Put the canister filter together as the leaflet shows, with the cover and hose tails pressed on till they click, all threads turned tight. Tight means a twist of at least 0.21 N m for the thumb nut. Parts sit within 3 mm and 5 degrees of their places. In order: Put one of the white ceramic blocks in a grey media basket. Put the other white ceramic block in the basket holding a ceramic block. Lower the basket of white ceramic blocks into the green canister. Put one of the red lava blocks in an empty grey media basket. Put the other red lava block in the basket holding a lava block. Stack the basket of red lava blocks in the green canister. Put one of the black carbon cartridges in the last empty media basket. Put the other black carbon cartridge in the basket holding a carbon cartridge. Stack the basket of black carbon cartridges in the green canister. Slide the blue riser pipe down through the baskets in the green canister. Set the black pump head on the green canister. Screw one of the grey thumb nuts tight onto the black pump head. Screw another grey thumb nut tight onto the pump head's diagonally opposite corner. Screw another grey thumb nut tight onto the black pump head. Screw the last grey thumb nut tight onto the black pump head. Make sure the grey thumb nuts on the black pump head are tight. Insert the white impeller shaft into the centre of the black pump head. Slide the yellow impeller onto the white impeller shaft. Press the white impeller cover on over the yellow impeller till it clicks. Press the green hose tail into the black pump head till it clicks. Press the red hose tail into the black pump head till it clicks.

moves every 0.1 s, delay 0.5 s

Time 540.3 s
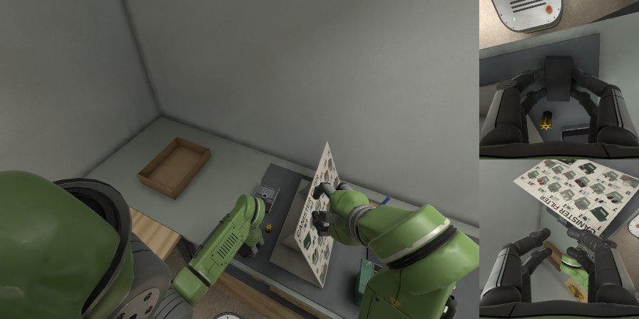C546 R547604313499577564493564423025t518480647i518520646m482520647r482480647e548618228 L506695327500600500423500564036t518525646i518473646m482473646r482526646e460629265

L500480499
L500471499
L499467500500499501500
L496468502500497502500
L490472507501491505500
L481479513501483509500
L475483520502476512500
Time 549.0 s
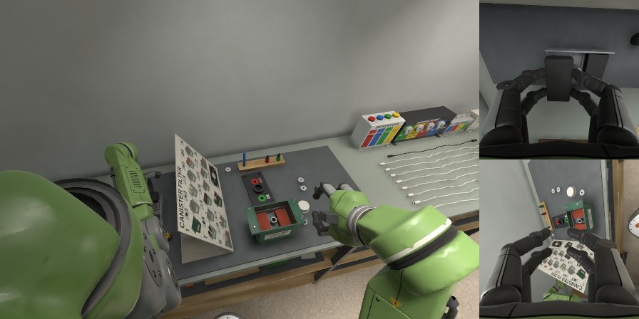C546 R547604313499577564493564423025t518480647i518520646m482520647r482480647e548618228 L403685370500600500523500403036t518525646i518473646m482473646r482526646e440629303

L500512498
L500509497
L501508496
hold
hold
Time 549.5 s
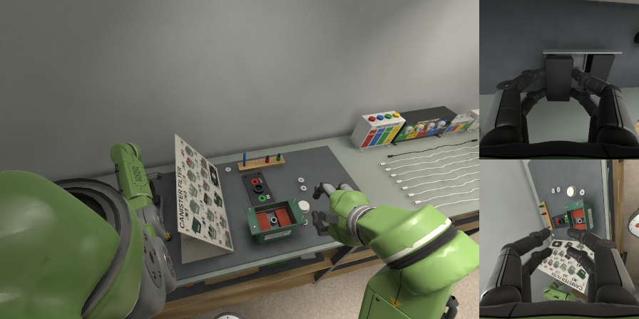C546 R547604313499577564493564423025t518480647i518520646m482520647r482480647e549618227 L403692371501599489522489403036t518525646i518473646m482473646r482526646e438626309

hold
hold
hold
hold
hold
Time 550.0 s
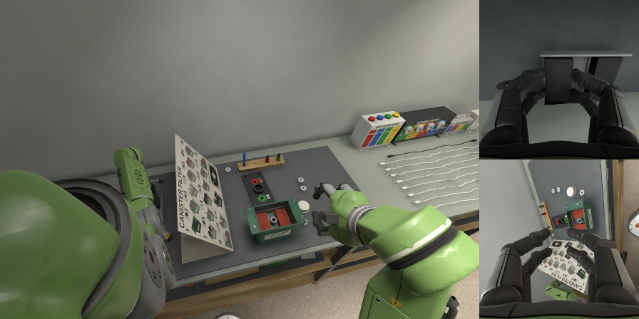C546 R547604313499577564493564423025t518480647i518520646m482520647r482480647e548618227 L403697371501599489522489403036t518525646i518473646m482473646r482526646e438627309

L500499498
hold
hold
L500499499
hold
hold
L501498499500499499500
L501498500
hold
L500499499501500500500
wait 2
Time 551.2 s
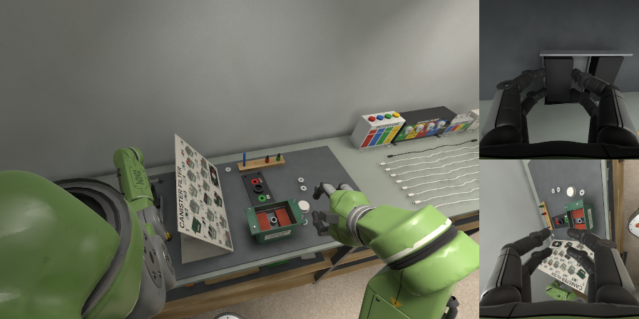C546 R547604313499577564493564423025t518480647i518520646m482520647r482480647e548618227 L403697371501599489522489403036t518525646i518473646m482473646r482526646e438627309

Lt500491498i500513497m500513497r500488497
Lt500499500i500501500m500501500r500499500
Lt500501500i500499500m500499500r500501500
Lt500501500i500499500m500499500r500501500
Lt500502500i500499500m500499500r500502500
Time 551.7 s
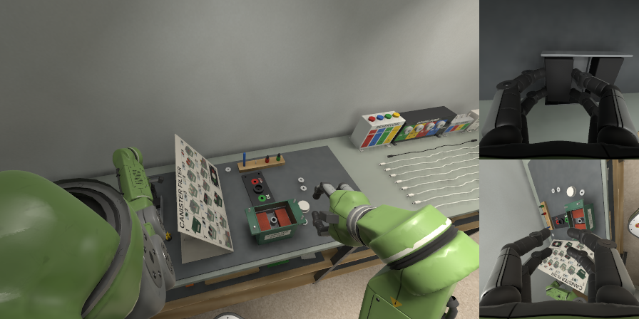C546 R547604313499577564493564423025t518480647i518520646m482520647r482480647e548618227 L403697371502599490522490403036t518525646i518473646m482473646r482526646e437627309

Li500499500m500499500
hold
Lt500501500
L501495499
L501487499r500501500
L501477498t500501500
L500469499
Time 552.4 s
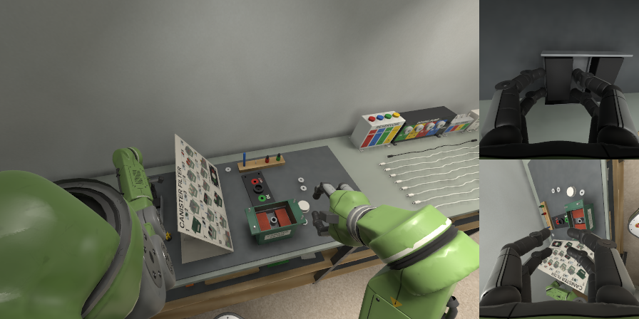C546 R547604313499577564493564423025t518480647i518520646m482520647r482480647e548618227 L403697371502599490522490403042t518528647i518470647m482471647r482529646e437627309

L501468498500507499500t500494500i500505500m500505500r500495500
L501473496499518498500t500494500r500495500
L502482495499527496500t500494500i500505500m500505500r500495500
L502491495499533495500t500498499i500503499
L502497494500536494500t500492497i500511497m500510497r500490497
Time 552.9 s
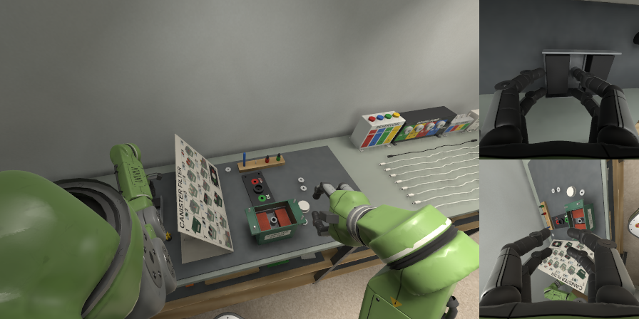C546 R547604313499577564493564423025t518480647i518520646m482520647r482480647e548618227 L403690371502600490522490403043t518530647i518470647m482470647r482530646e438626309

L502499494500537494500t500498499i500503499m500502499r500498499
L502498494500538494500t500494499i500509498m500509498r500491498
L503499493500538494500t500504502i500496502m500497502r500503502
L503498493501538494500
L503498494501538494500
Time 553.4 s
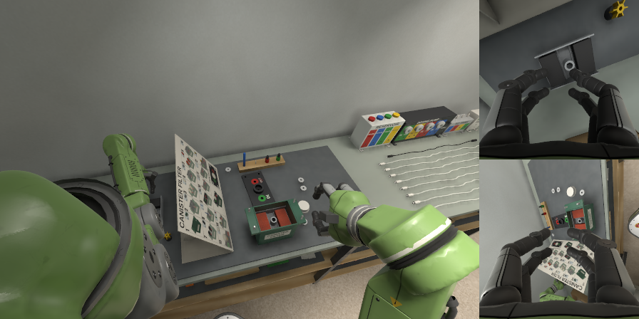C546 R547604313499577564493564423025t518480647i518520646m482520647r482480647e548618228 L403680369503599488478489403031t518523646i518476646m482476646r482524646e438622308

L502498494501537493500
L502498494501537493500m500499500
L502499493501537493500
L503499493501537493500
L503498494502537493500
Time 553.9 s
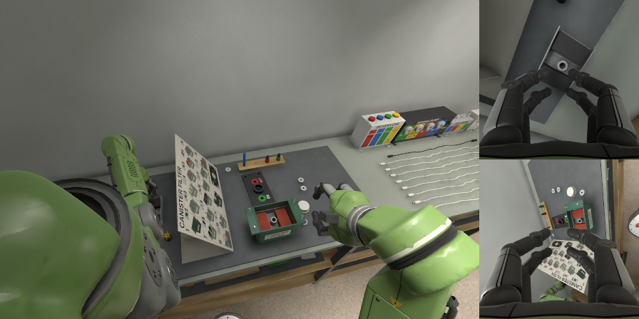C546 R547604313499577564493564423025t518480647i518520646m482520647r482480647e548618227 L405680366506599486420496441028t518522647i518478647m482479647r482521646e438620307

L503498494502537492500
L502498493502537492500
L502498494502537492500
L502498494503537492500
L502498494503537492500
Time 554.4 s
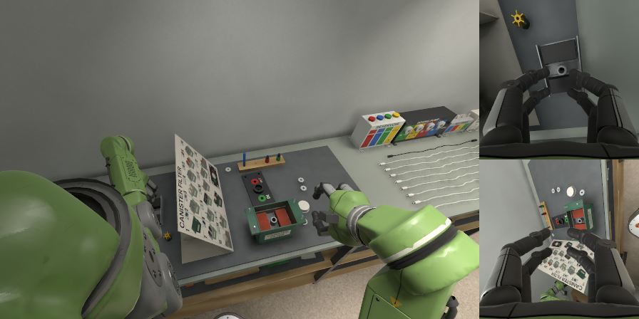C546 R547604313499577564493564423025t518480647i518520646m482520647r482480647e548618228 L406679363508598483401509506029t518523647i518477647m482477647r482522647e438617306

L502499494503537492500
L502498494503537492500
L502498494503537491500
L502499494503537491500
L502499494503536491500
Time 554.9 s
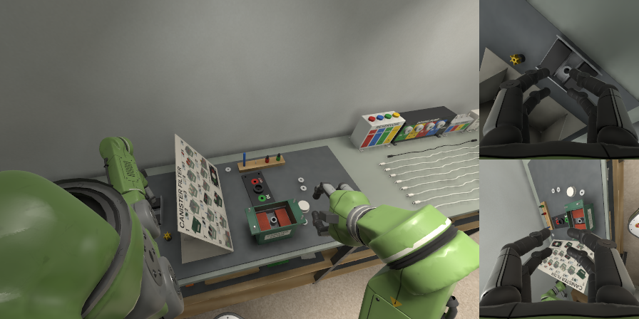C546 R547604313499577564493564423025t518480647i518520646m482520647r482480647e548618228 L407679361510598481430521569030t518523647i518477647m482477647r482522647e438613305

L503498493503537491500
L503498494504537491500e500497498
L502498494504536490500e500502498
L502498494504536490500e500501499
L502499494504537490500e500500498
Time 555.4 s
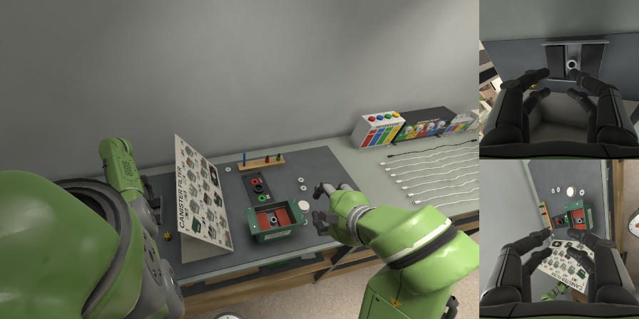C546 R547604313499577564493564423025t518480647i518520646m482520647r482480647e548618228 L408679358512597479494522597030t518523647i518477647m482477647r482522647e438609305

L502499494504534491500e500500499
L502499495503529492500e500498499
L502498496502520494500
L501498498501509497500
hold
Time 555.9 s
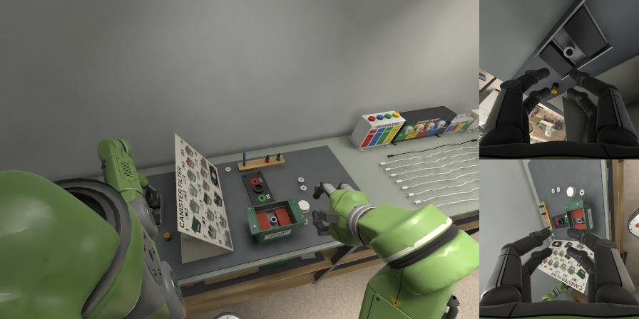C546 R547604313499577564493564423025t518480647i518520646m482520647r482480647e548618228 L409678355514596476561511579030t518523647i518477647m482477647r482522647e439608304

hold
hold
L501499497
hold
L501499497
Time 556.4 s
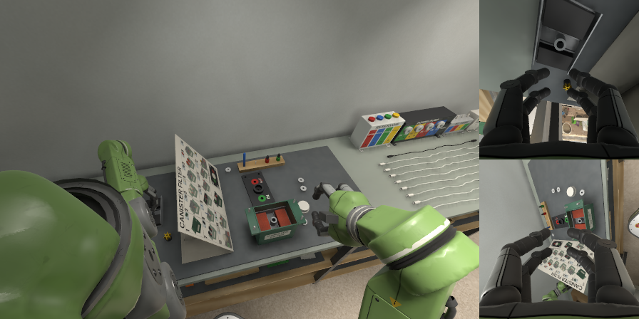C546 R547605313499577564493564423025t518480647i518520646m482520647r482480647e548619228 L410678354515596475586500551030t518523647i518477647m482477647r482522647e439607303

L501499498
hold
hold
L499508503
L497517507
L495520508501500500500
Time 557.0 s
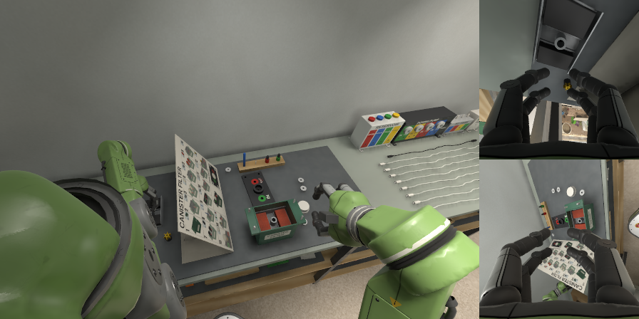C546 R547605313499577564493564423025t518480647i518520646m482520647r482480647e548619228 L410678353515596475586500551030t518523647i518477647m482477647r482522647e439607303

L495520508
L497518505
L499514502
L500512500
L501511499
L501511499
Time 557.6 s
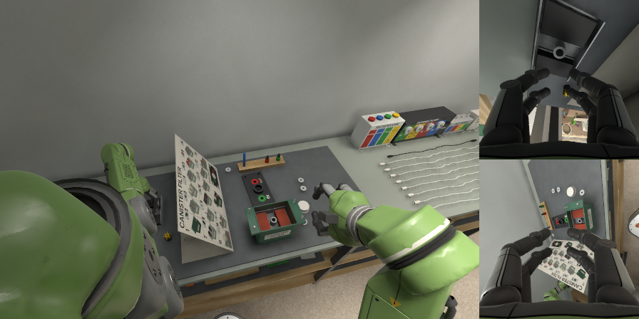C546 R547604313499577564493564423025t518480647i518520646m482520647r482480647e548619228 L408684356515595475586500551030t518523647i518477647m482477647r482522647e437610306

L500510499
L500506499
hold
hold
Lr500501500
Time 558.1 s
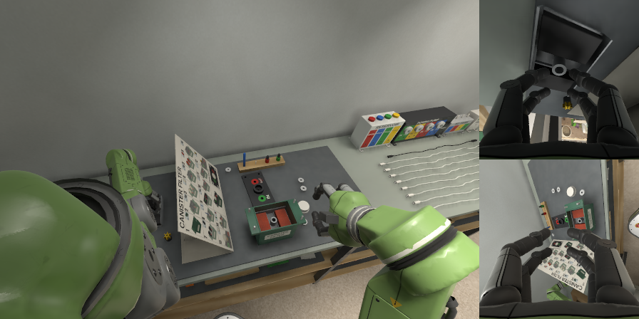C546 R547604313499577564493564423025t518480647i518520646m482520647r482480647e548619227 L408693358515596475586500551030t518523647i518477647m482477647r482522647e436613309

L500500498
hold
Lt500496500i500503500m500502500r500497500
Lt500494500i500506500m500505500r500495500
Lt500494500
Lt500494500i500506500m500505500r500495500
Lt500499500i500506500m500505500r500495500
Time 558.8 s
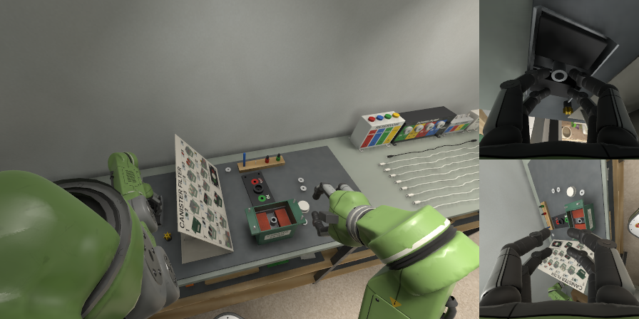C546 R547605313499577564493564423025t518480647i518520646m482520647r482480647e548619228 L407696358515596475586500551029t518523647i518477647m482478646r482523647e435614309

Lt500500499i500501499m500505500r500495500
Lm500505500r500495500
Li500500499m500505500r500495500
Lm500505500r500495500
Lm500505500r500495500
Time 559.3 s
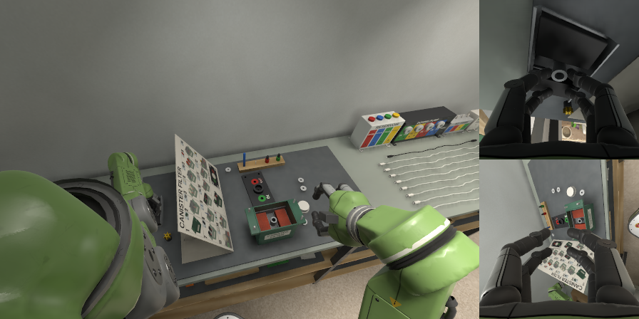C546 R547605313499577564493564423025t518480647i518520646m482520647r482480647e548619228 L407696358515596475586500551019t518517648i518482647m482483646r482517647e435614309

Lm500505500r500495500
Lm500505500r500495500
Lt500498499i500503499m500501499r500499499
Lt500496499i500506498m500503498r500497498
hold
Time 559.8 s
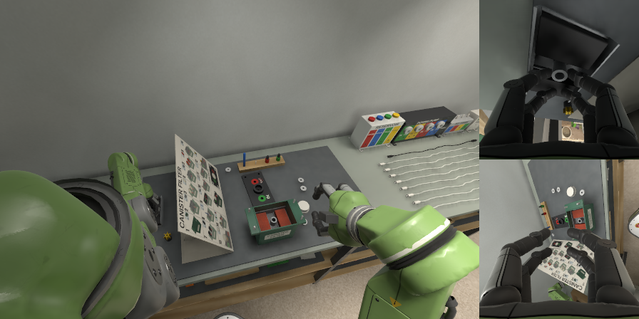C546 R547605313499577564493564423025t518480647i518520646m482520647r482480647e548619228 L407696358515596475586500551021t518519647i518482647m482490646r482510647e435614309

Lt500496499m500504499r500496499
hold
hold
L501498499t500494498i500509497m500507497r500493497
L500496499t500490496i500514495m500512494r500488494
L500490499t500492497i500512496m500509495r500491495
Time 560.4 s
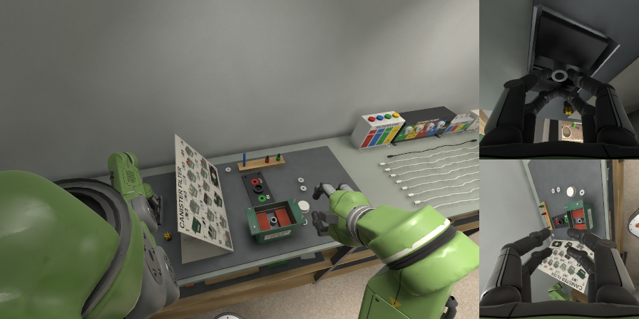C546 R547604313499577564493564423025t518480647i518520646m482520647r482480647e548618227 L407696358515596475586500551019t518518647i518483646m482494646r482507646e435614309

L500483498t500494498i500509497m500507497r500493497
L500474498
L500465499500499500500t500493498i500510497m500508497r500492497
L499458502500495500500t500492497i500512496m500510496r500490496e500488499
L498454506499489500500t500490496i500514494m500512494r500488494
L497449512499479501500t500489496i500516494m500514493r500486493
L495444518500470501500t500488495i500518493m500515492r500484492
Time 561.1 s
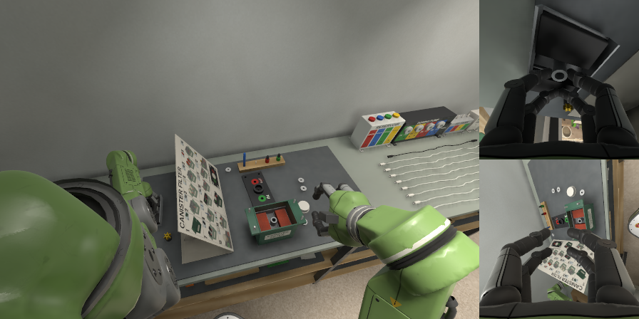C546 R547604313499577564493564423025t518480647i518520646m482520647r482480647e549618227 L408693357515596475586500551018t518517646i518483646m482494645r482506646e436613308

L496442521502466501500t500486495i500520492m500517491r500483491
L498441521503464501500t500486494
L504441521504464500500i500519492
L510442520505465499500e500482500
L519446519505467499500
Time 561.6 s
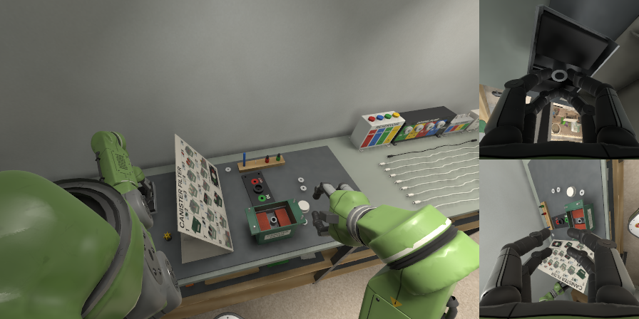C546 R547604313499577564493564423025t518480647i518520646m482520647r482480647e548618228 L407670361518596478575501566017t518517646i518484646m482495646r482506646e435605308

L527451517505470499500
L536459514505473499500
Re500501501 L544466511505475498500e522500491
L552476508504476498500e526505490
L558483504502478498500
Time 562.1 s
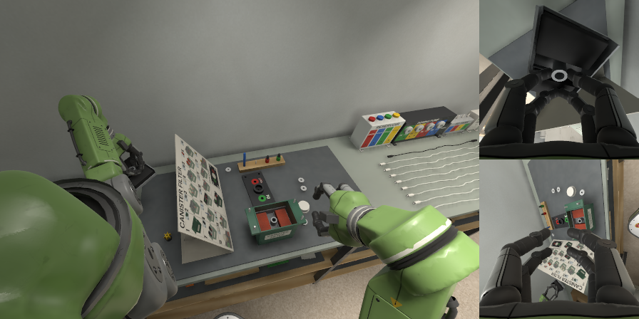C546 R547605313499577564493564423025t518480647i518520646m482520647r482480647e549619227 L408640373525597499519496598017t518516646i518484646m482495645r482506645e433594310

L561492500500481498500
L562498498500485498500
L561507495499490499500
L560511493499493499500
L559515491499495499500
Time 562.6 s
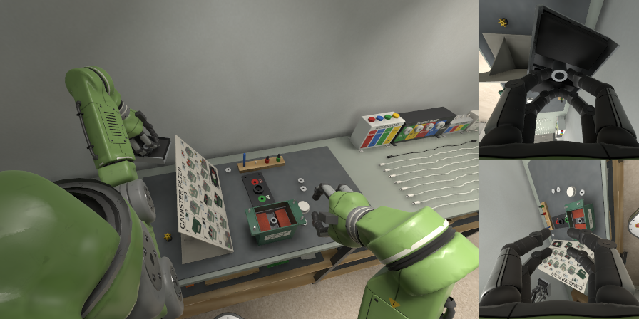C546 R547605313500577564493564423025t518480647i518520646m482520647r482480647e549619228 L428620382522595521469487594017t518516646i518484646m482495645r482506645e443595306

L557517489498496499500e521514489
L557521487497496499500e520510487
L555523487497496498500e517510488
L553526486497497498500
L551528485497498497500
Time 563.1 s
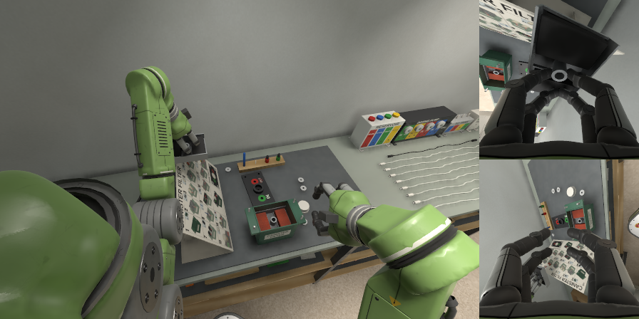C546 R547604313500577564493564423025t518480647i518520646m482520647r482480647e548618228 L461620381518595526446488583017t518516646i518484646m482495645r482506645e457604302

L550531484497501497500
L548532483498504498500
L544532483498506498500
L539531484499507497500
L531525486499506497500
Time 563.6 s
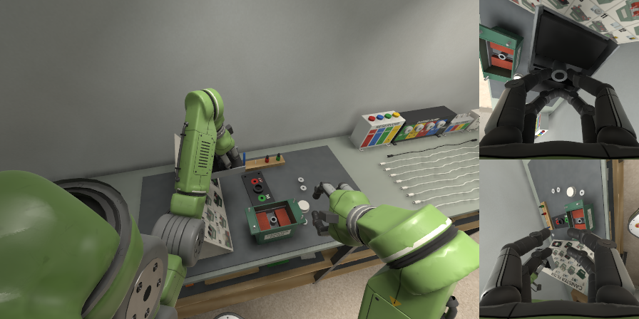C546 R547604313499577564493564423025t518480647i518520646m482520647r482480647e548618228 L491632375517596523439492579017t518516646i518484646m482495645r482506645e467612296

L522518489499505498500
L510509495
L502502498
L499499499500500499500
hold
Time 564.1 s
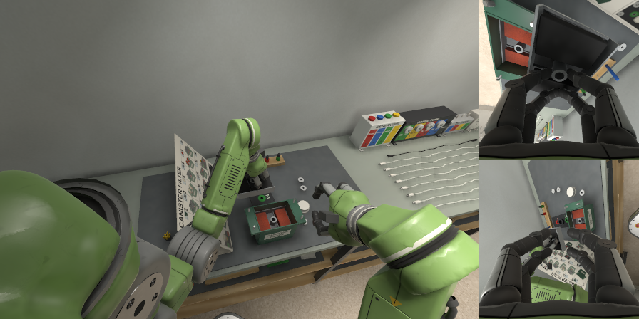C546 R547604313499577564493564423025t518480647i518520646m482520647r482480647e548618228 L516650366522596517445498583017t518516646i518484646m482495645r482506645e473623292

hold
hold
hold
hold
L499499500
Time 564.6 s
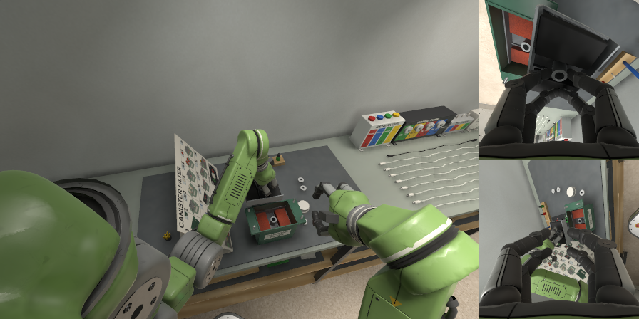C546 R547604313499577564493564423025t518480647i518520646m482520647r482480647e548618228 L523655364525596515449499586017t518516646i518484646m482495645r482506645e474625291

hold
hold
hold
L507500488
L515501476500499500500
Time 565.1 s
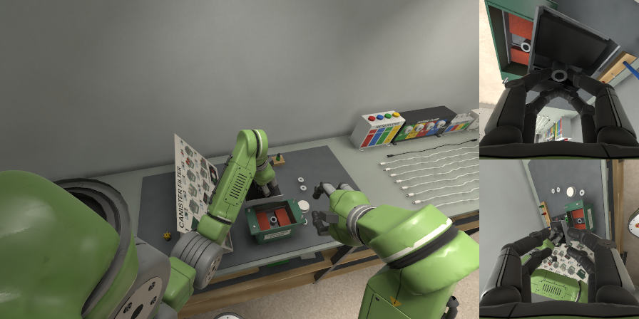C546 R547604313499577564493564423025t518480647i518520646m482520647r482480647e548618228 L522655364525596515449500586017t518516646i518484646m482495645r482506645e474625291

L521501469500498500500
L522502466
L519506471499499500500
L514510479499499500500
L507514489
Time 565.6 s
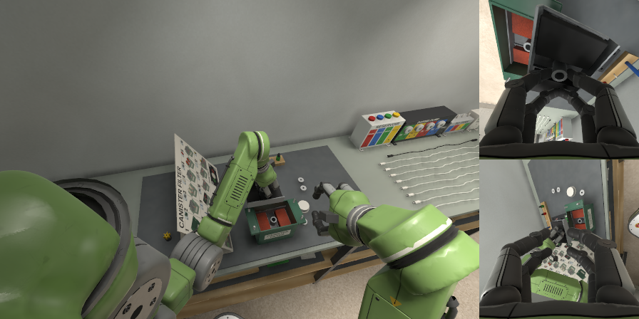C546 R547604313499577564493564423025t518480647i518520646m482520647r482480647e548618228 L524656361525596515448500586017t518516646i518484646m482495645r482506645e474626290

L502515496
L500509499
L499502499500500500500
hold
hold
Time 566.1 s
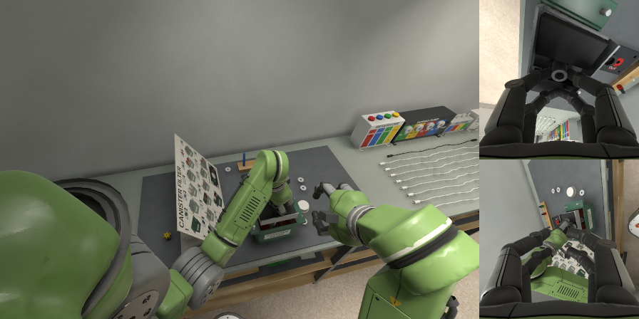C546 R547604313499577564493564423025t518480647i518520646m482520647r482480647e548618228 L534659347524596516446500584017t518516646i518484646m482495645r482506645e474629283

L500502499
L500504499
L499505499499500500500
L499504499
L500504499
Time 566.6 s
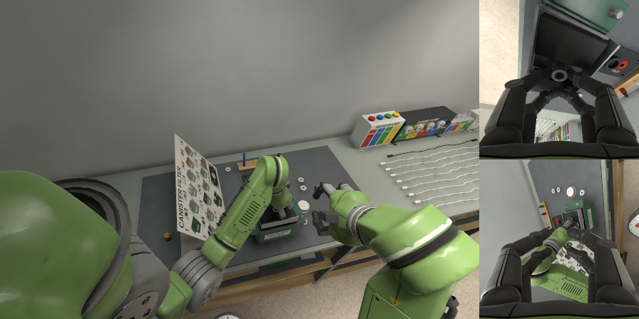C546 R547604313499577564493564423025t518480647i518520646m482520647r482480647e548618228 L534663347524596515446500584017t518516646i518484646m482495645r482506645e473631282

L500504499
hold
hold
hold
L499503499
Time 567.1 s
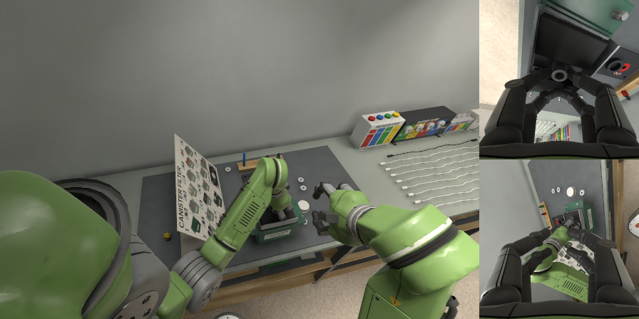C546 R547604313499577564493564423025t518480647i518520646m482520647r482480647e548618228 L534666347524596514446501584017t518516646i518484646m482495645r482506645e473631281

L499507499
L499509499501500499500
L500509499
L500511499500500500500
L500509499
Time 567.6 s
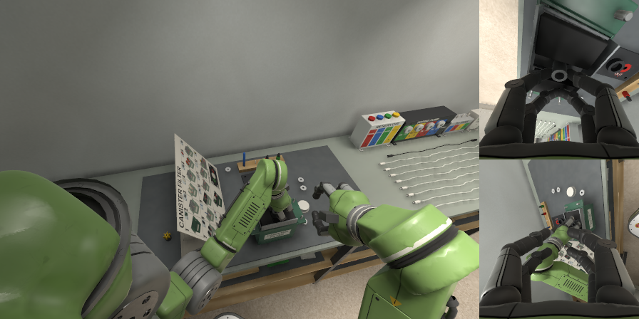C546 R547604313499577564493564423025t518480647i518520646m482520647r482480647e548618228 L534667347524596515446501584017t518516646i518484646m482495645r482506645e473632281

L499506499
L499501499
hold
hold
L500499499t500490496i500515494m500513493r500487493
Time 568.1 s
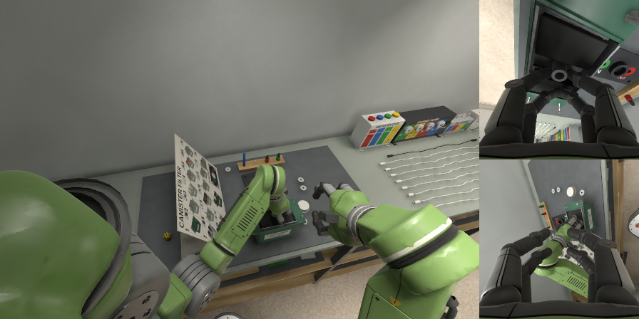C546 R547604313499577564493564423025t518480647i518520646m482520647r482480647e548618228 L534673347525596515446501584017t518516646i518484646m482495645r482506645e472634280

Lt500497499i500505498m500504498r500495498
Lt500501500i500499500m500499500r500501500
Lt500501500i500499500m500499500r500501500
L499499499t500502500i500499500m500499500r500502500
Lt500502500i500498500m500498500r500502500
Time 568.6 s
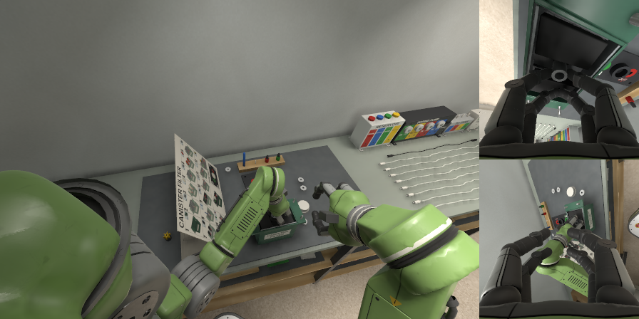C546 R547604313499577564493564423025t518480647i518520646m482520647r482480647e548618228 L534674347525596515446501584017t518516646i518484646m482495645r482506645e472634280

Lt500504500i500496500m500494500r500506500
Lt500503500i500496500m500489501r500511501
Lt500501500i500498500m500489501
Lt500498500i500501500r500507501
L500498499
L500492499r500502500
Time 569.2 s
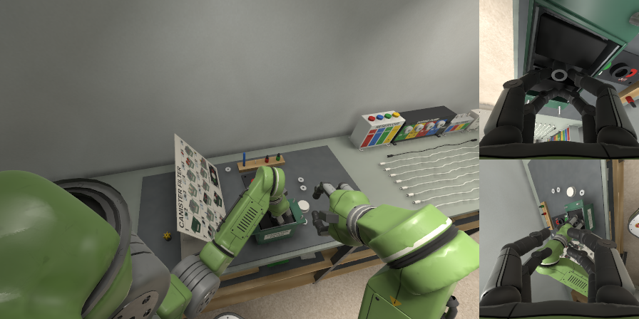C546 R547604313499577564493564423025t518480647i518520646m482520647r482480647e548618228 L534674347525596515446501584022t518520647i518481647m482492646r482508646e472634280

L500485499
L499478499
L499473499
L500468499
L500466499
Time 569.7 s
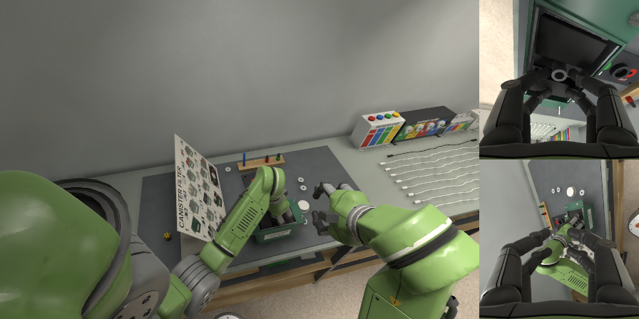C546 R547604313499577564493564423025t518480647i518520646m482520647r482480647e548618228 L534674347525596515446501584026t518521647i518479647m482481647r482519647e472634280

L500469500
L500476500
L500486499
hold
hold
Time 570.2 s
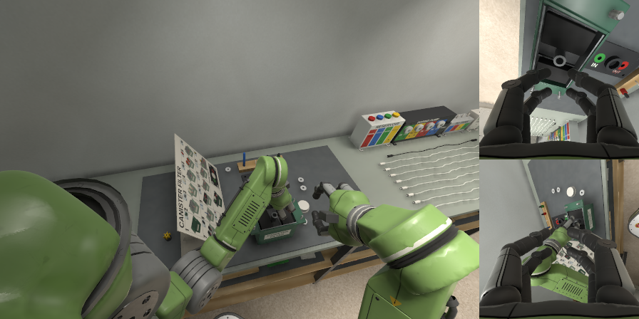C546 R547604313499577564493564423025t518480647i518520646m482520647r482480647e548618228 L534661347525596515446501584025t518520647i518480647m482480647r482520647e474630282

hold
L495500512500492500500
L489501526500484500500
L484503540500477501500
L481503550501472501500
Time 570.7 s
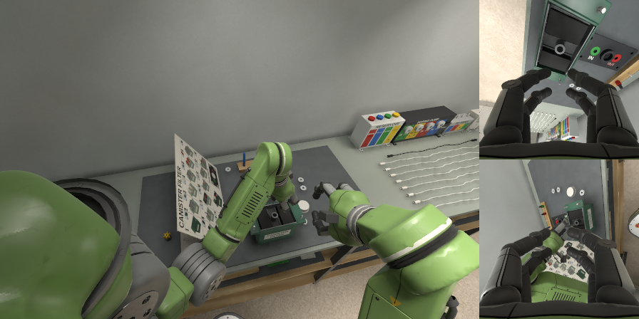C546 R547604313499577564493564423025t518480647i518520646m482520647r482480647e548618228 L534651347525596515446501584024t518520647i518480647m482480647r482520647e476626284

L479503555503470500500
L477503556504471500500
L477503556505473500500
L477503557507475499500
L478503557508476499500
